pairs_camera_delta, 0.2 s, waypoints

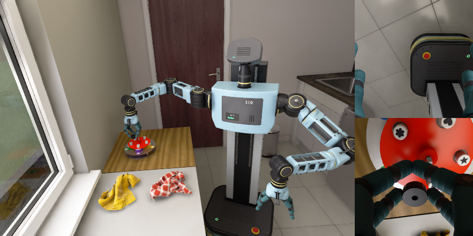R -269 101 1384, 7 90 42, 98 1 -18, 0, tips 18 -7 129, 19 5 128, -19 21 131, -19 -20 131. L 412 383 942, 8 90 42, -91 -11 40, 112, tips 19 66 131, 19 -66 131, -19 -66 131, -19 66 131. Base. Camera 1493, -8 -90 -42

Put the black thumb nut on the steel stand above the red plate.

R: position x=+22 y=-9 z=+24 rotation rx=-0.5 ry=-4.4 rz=-2.6 grip=+1 thumb thumb_x=+0 thumb_y=-3 thumb_z=+1 index index_x=+0 index_y=+3 index_z=+1 middle middle_x=+0 middle_y=-3 middle_z=-1 ring ring_x=+0 ring_y=+3 ring_z=-1 | L: position x=+0 y=+0 z=+0 rotation rx=-0.1 ry=+0.0 rz=+0.1 | base forward=+0 left=+0 turn_left=+0.0
